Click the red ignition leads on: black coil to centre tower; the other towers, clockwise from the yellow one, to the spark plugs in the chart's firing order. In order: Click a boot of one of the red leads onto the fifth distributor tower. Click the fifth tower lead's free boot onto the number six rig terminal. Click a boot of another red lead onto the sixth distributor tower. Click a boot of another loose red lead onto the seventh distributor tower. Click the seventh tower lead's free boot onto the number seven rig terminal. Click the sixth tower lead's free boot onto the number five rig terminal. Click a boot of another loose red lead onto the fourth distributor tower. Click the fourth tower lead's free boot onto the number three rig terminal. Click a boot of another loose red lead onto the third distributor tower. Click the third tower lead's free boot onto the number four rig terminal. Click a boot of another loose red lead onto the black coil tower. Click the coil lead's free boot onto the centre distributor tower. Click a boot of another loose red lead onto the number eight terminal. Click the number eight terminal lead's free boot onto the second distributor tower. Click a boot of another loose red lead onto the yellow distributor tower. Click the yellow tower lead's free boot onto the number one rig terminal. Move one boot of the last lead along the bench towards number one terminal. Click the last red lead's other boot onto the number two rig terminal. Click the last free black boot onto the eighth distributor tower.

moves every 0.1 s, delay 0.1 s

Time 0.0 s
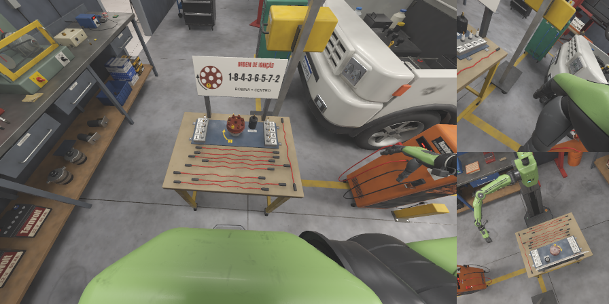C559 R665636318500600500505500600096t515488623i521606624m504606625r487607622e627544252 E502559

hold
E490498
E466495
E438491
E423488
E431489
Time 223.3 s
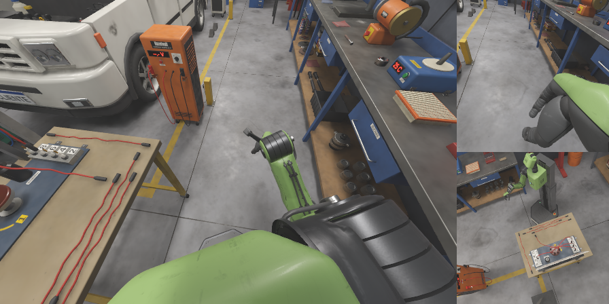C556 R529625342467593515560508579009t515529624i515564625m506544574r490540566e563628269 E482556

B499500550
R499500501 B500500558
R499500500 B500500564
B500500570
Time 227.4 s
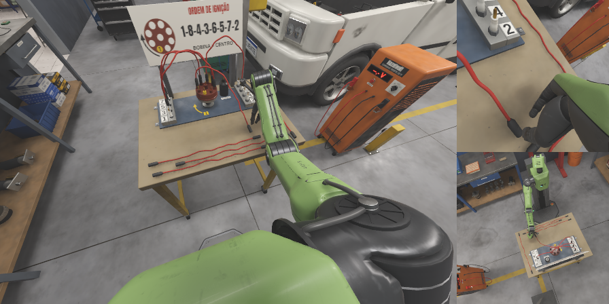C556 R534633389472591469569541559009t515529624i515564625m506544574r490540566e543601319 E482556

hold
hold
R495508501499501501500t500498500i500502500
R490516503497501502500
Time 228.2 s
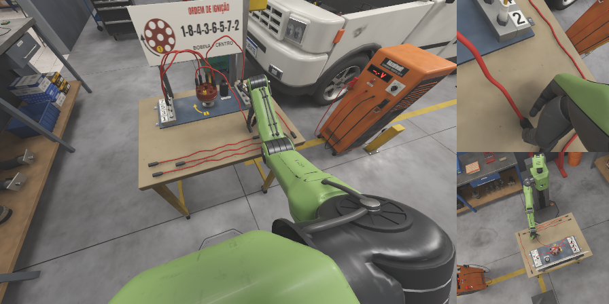C556 R530640389469589466569545556012t515528624i515565625m506544574r490540566e540600320 E482556

R498505498
R498502499
R499500500
Rt500504500i500496500
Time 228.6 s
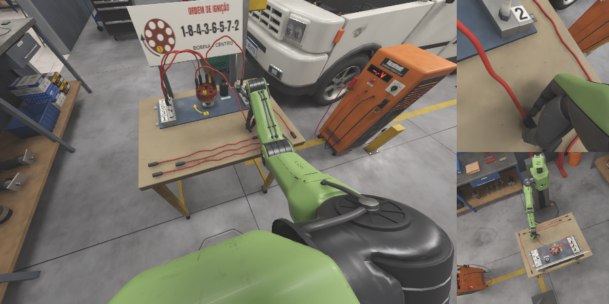C556 R529642389469589467569545556012t515528624i515565625m506544574r490540566e540602319 E482556

hold
Rt500504500i500496500
Rt500503500i500496500
Rt500503500i500496500
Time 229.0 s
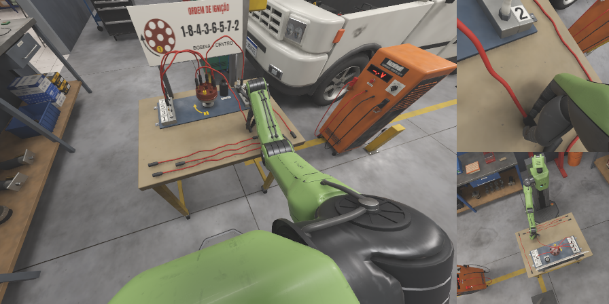C556 R529642389469589467569545556006t515532624i516562625m506544574r490540566e540602319 E482556

Rt500501500i500497500
Rt500507498i501493497m500500499r500500499
Rt502515495i503485494m500500497r500500497
Rt503522492i504480491
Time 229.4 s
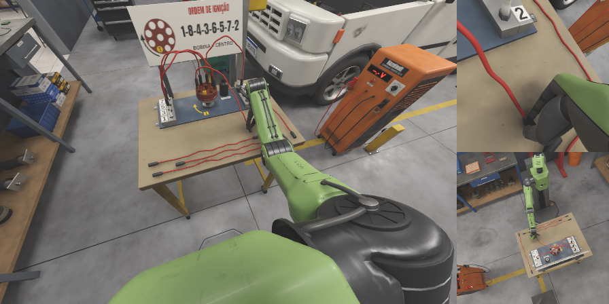C556 R529642389469589467569545556004t515532624i516559625m506544574r490540566e540602319 E482556

Rt502521492m500500497r500500497
Rt502521492m500500497r500500497
Rm500500497
Ri501480492m500500497r500500497
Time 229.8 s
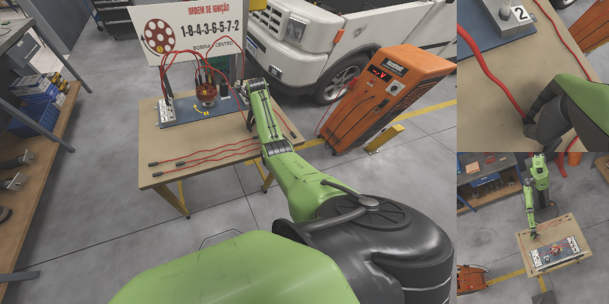C556 R529642389469589467569545556002t515534624i518558625m506544569r490540561e540602319 E482556

hold
Rt503520492m500500497r500501497
hold
R500492501501500500500m500500497r500501498
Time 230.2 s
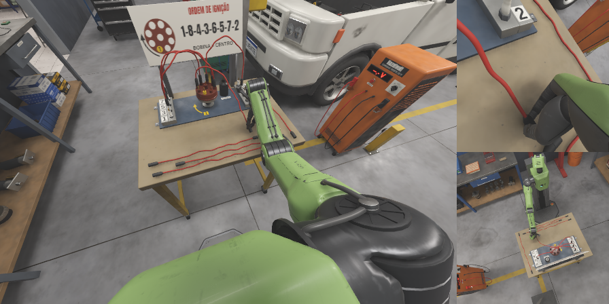C556 R529642389469589467569545556002t515534624i516558625m506544566r490541558e540602319 E482556

R500480504502500500500
R501470511507501501500
R503468517512503501500m500501499r500501499
R505469522517504501500
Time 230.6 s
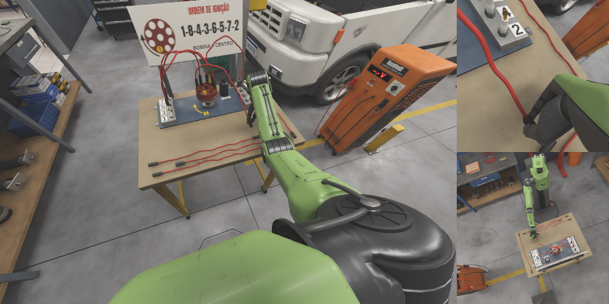C556 R529634392468591473570542559002t516534624i516558625m507544564r490542557e540600320 E482556

R506471526520504502500
R506472527522505502500
R506469527524505503500
R506467525525504503500
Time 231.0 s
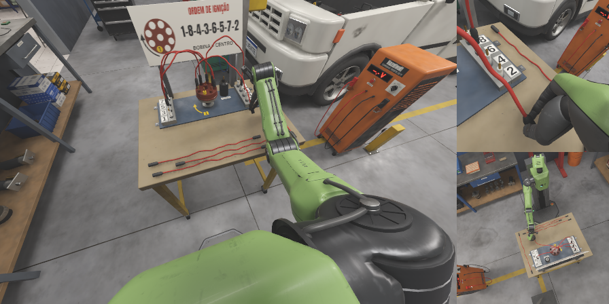C556 R532621404465594503573525564002t516534623i516558625m507545563r490542556e543600320 E482556

R505465522524504504500
R503466518521503504500
R503468514519502504500
R501478509513501503500
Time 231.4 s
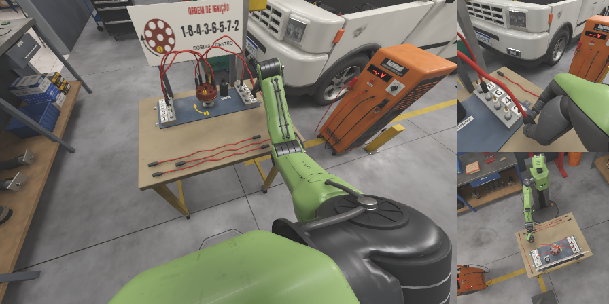C556 R533607414461586534575508566002t516534623i516558625m507545563r490542556e548601318 E482556

R500489504
R500497501502500500500
hold
hold
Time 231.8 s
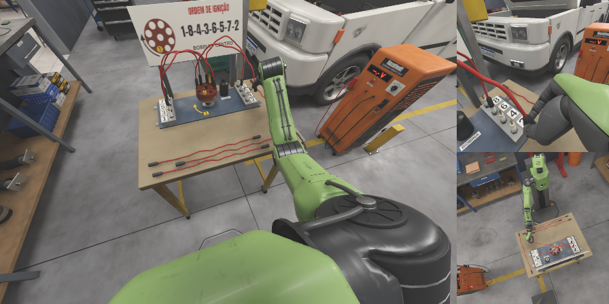C556 R534602416460582542575503566002t516534623i516558625m507545563r490542556e549602318 E482556

hold
B505500500
B518500500
B534500500
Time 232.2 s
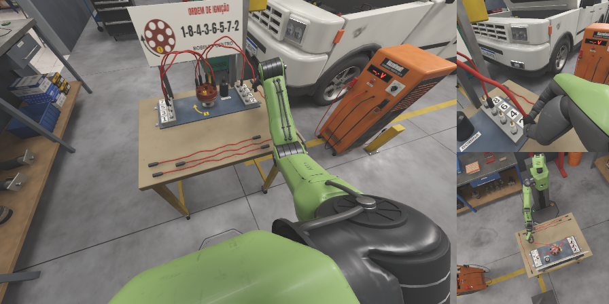C555 R534602416460581542575503566002t516534623i516558625m507545563r490542556e549602318 E482556

B542500500
B538500501
B523500501
hold
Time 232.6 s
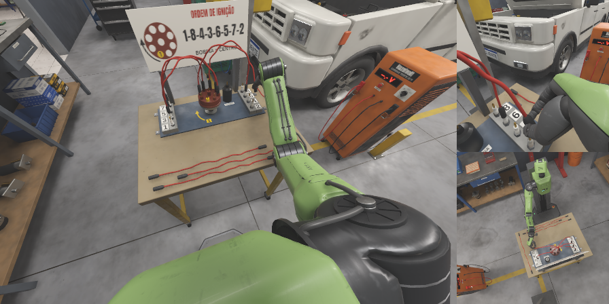C556 R534603415460582541575503566002t516534623i516558625m507545563r490542556e550602314 E482556

hold
hold
hold
hold
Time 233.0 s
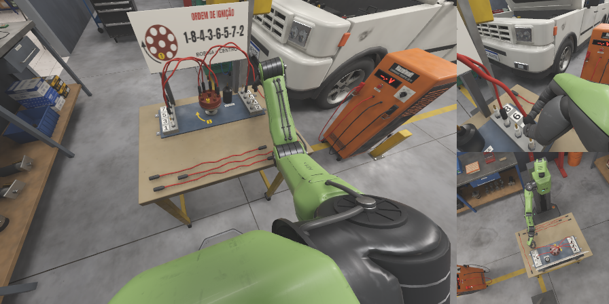C555 R534602416460581542575503566002t516534623i516558625m507545563r490542556e549602318 E482556

hold
hold
R500500501501500501500
R500505510508501503500
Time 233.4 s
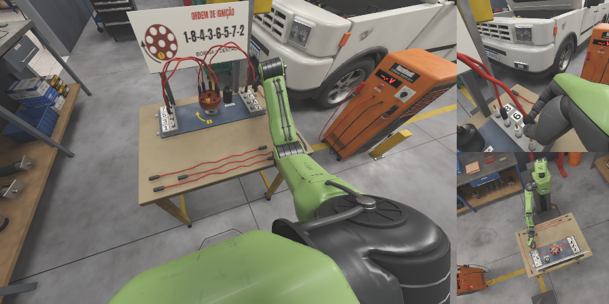C555 R534602416460581542575503566002t516534623i516558625m507545563r490542556e549602318 E482556

R501509519515501506500
R502513522521501509500
R502514522522500512500
R499519518518500512500
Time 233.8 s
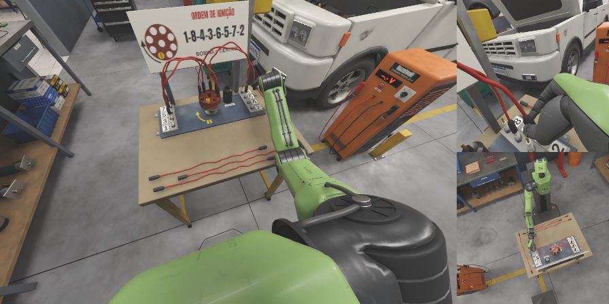C556 R534606424453566559576496565002t516534623i516558625m507545563r490542556e551606314 E482556

R497522514513499511500
R495522510505500508500
R495517507499501505500
R497508504
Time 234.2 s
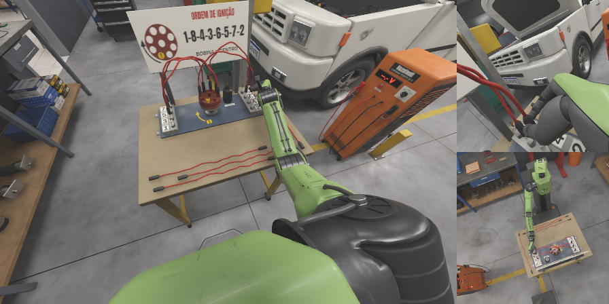C556 R532614430445550567577497564002t516534623i516558625m507545563r490542556e552609310 E482556

hold
hold
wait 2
R500503500
R500506500
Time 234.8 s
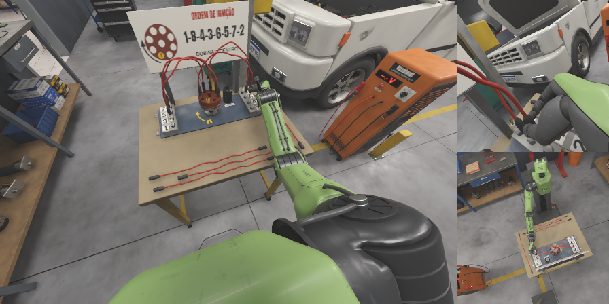C556 R532615431445550567577499564002t516534623i516558625m507545563r490542556e551609311 E482556

R500507500500500500500
R500505500
R500504500
R500503500500500500500
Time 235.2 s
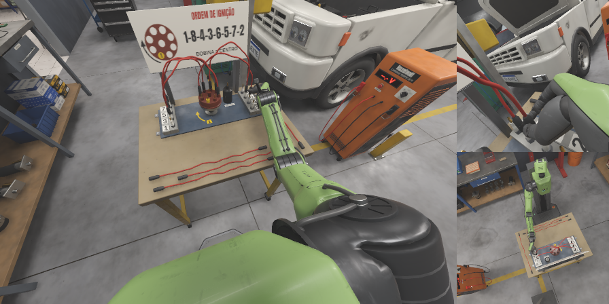C556 R532618431445550567577499564002t516534623i516558625m507545563r490542556e551609311 E482556

R499503500
R499503500
hold
hold
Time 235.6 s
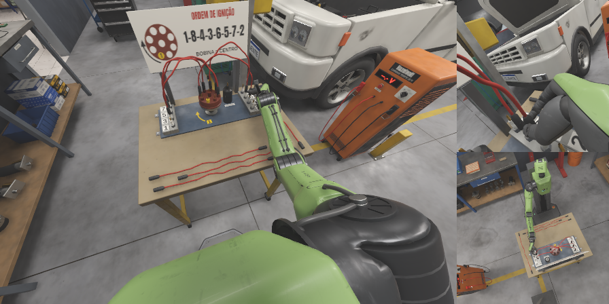C556 R532619431445550566577499564002t516534623i516558625m507545563r490542556e550609311 E482556

hold
R500504500500499498500t503525490i505475488r500501500
R499507500500498497500t503526489i505474487
R499510499500498497500t503528488i506473487
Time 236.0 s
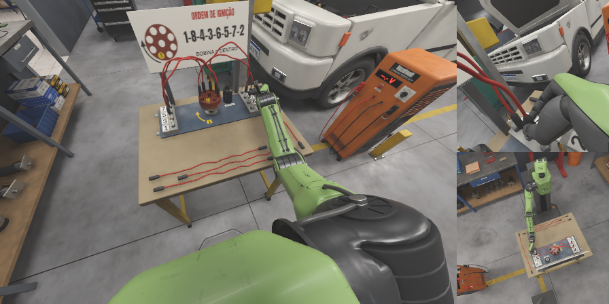C556 R532620431445551566576498565002t516534624i516558625m507545563r490543556e550609311 E482556

R499513499i505473487
R499514500499499498500
R499514500
hold
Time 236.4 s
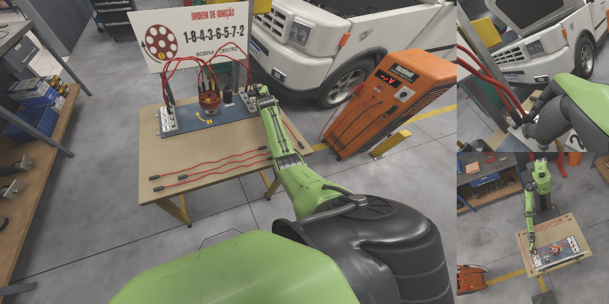C555 R531622431445551566574495567002t517534624i517558625m507545563r490543556e550610311 E482556

hold
R500510500
Rt501526489i504474488
R500507500t500513496i501487495
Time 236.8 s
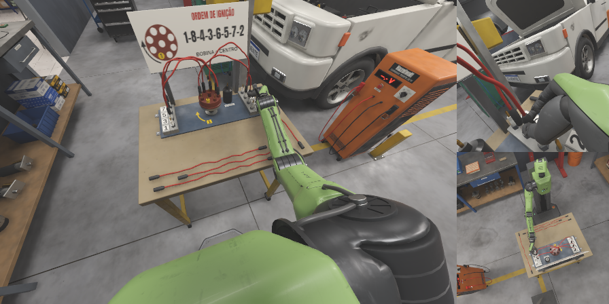C555 R531622431445551566574494567002t517534624i517558625m507545563r490543556e550610311 E482556

R500504501t500499500i501500500
R500502501t500498500i501501500
Rt500497500i500502500
R499496501i500502500
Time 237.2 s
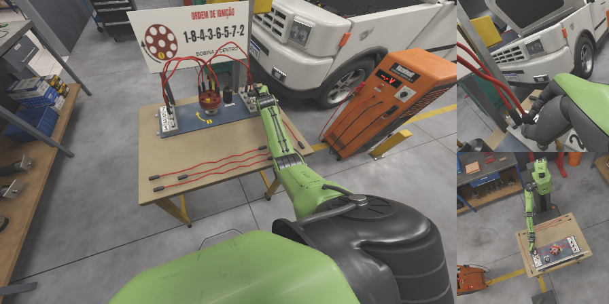C556 R531622431445552565575495566005t518532624i517560625m507545563r490543556e550610311 E482556

R499488500500501500500
R499486500i500501500m500500501
Rt499499500i499501500m500499505r500498504
R500499500t498499500i498502500m500500506r500497506
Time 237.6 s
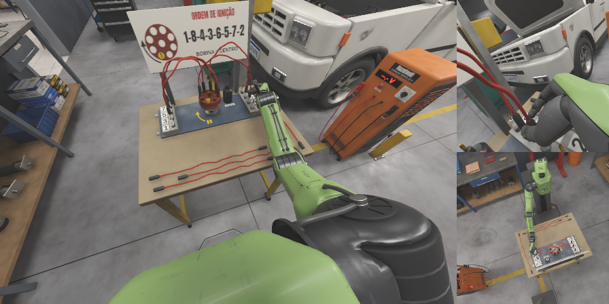C556 R531618431446553565575495566007t518531624i517562625m507545564r490543556e550609311 E482556

Rr500497507
Ri499500500m500499506r500499507
Rt499504500i500495500m500499506
hold
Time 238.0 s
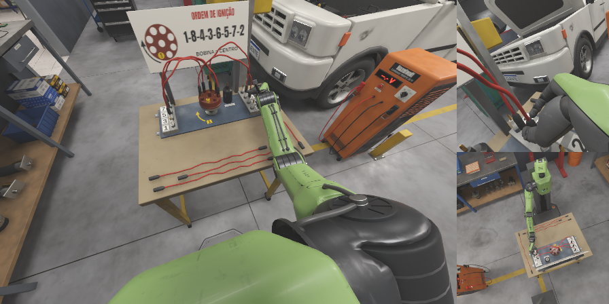C556 R531618431446553565575495566008t516530624i515563625m507544571r490540565e550609311 E482556

R500500500
Rt500499500
Rt501513496i503485495m500500498r500500498
Rt502520492i504479491m500500497r500500497
Rt502520492m500500497r500500497
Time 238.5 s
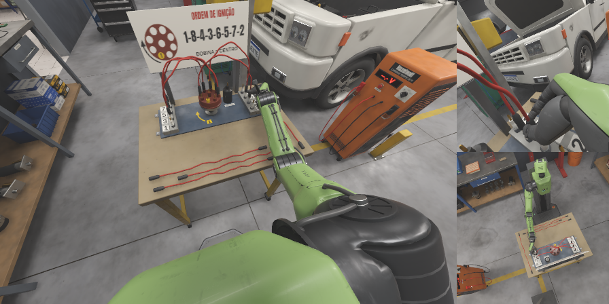C556 R531618431446553565575495566002t515533624i516558625m507544574r490540566e550609311 E482556

Rt502520493i503480491m500500497r500500497
R500501500t502521492i503479490m500500497r500500497
R500504500500500500500t502522492i504478490m500500497r500500497
R499509500t502523491i504477490m500500497r500500497
R499513499t503528488i506473486m500500497r500501497
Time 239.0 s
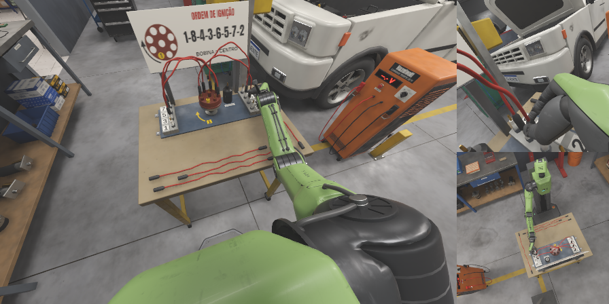C556 R531618431446552566575495566000t516535623i516556625m507544569r490540561e550609311 E482556

R499517499499499500500t504532485i507468483m500500497r500501497
R498520499t504536481i507464478m500500497
R498523498t505540478i509461475m500500497r500501498
R497526498t505542475i509458471m500501498
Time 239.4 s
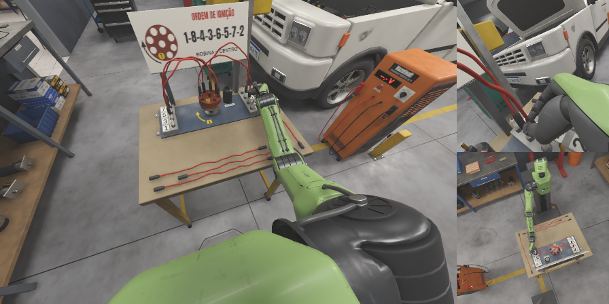C555 R531619432445550566574494567000t517536623i516557625m507544566r490541557e550609312 E482556

R496528497496499499500m500501498r500501499
R496530497r500501500
R497530498
Rt503533478i509450469
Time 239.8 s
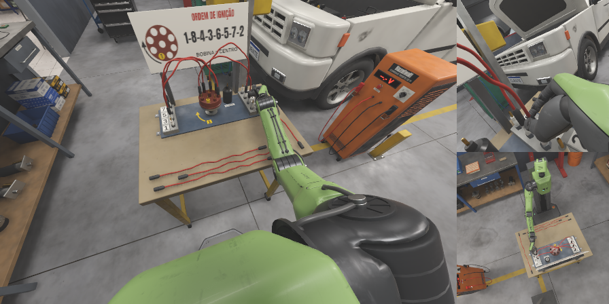C555 R530621431444549566573492568000t519544621i517564626m507545563r490543556e550610311 E482556

hold
hold
R499519500t502531480i507450470
R499512500494501500500t500520489i505461481m500499503r500499502
R500507501t498498500i501485495m500498507r500499505
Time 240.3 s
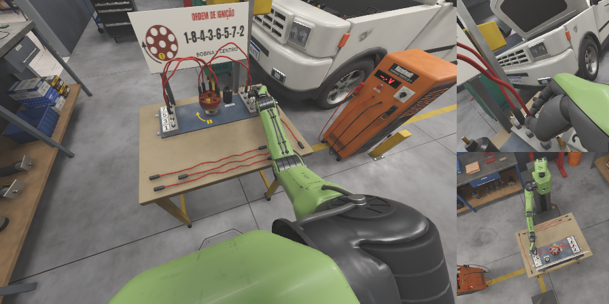C555 R530621431444550566573492568000t519545621i517565626m507545562r490543556e550611311 E482556

R500502501496501501500t497483503i499502499m499499507r500497507
R499501499t496483503i498506500m499500506r500498507
R499499498498501500500t497483503i498507500m500501506r500499505
R505493493t498494501i497505500m500500502
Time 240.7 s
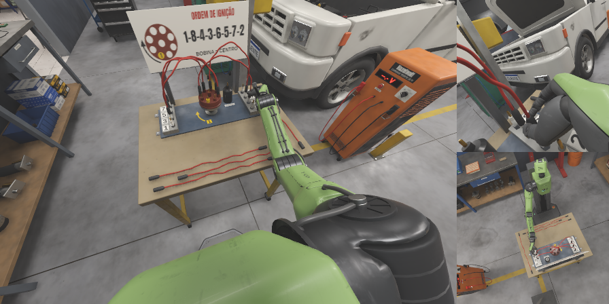C556 R531620430445552565574495567009t516531624i517566625m506543570r490540563e550610310 E482556

R510487488499502498500t500499500i499501500m500500502
R510482486495502496500t501502500i500499500m500500501
R506477488490502493500
R502477488486501491500t500501500
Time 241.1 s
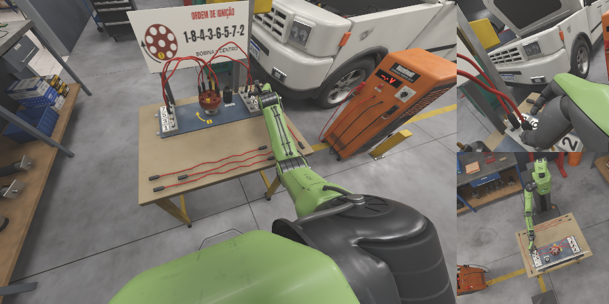C556 R534616426448556565576495565017t515525625i515569626m506543573r490540566e553611308 E482556

R501479485485500490500i500499500
R505489478486498487500
R511500470487495484500
R516511465488494482500
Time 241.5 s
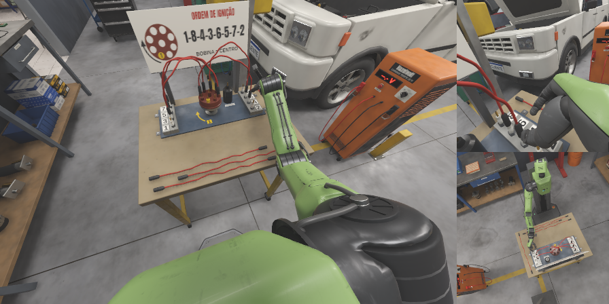C556 R536609419458575552575497566015t515525625i515568626m506544574r490540566e553607312 E482556

R519517462490492481500t500502500i500499500
R519521460491491481500t500501500i500498500
R519523459492490481500i500499500
R518522457493489481500t501509498i501491498m500500499r500500499
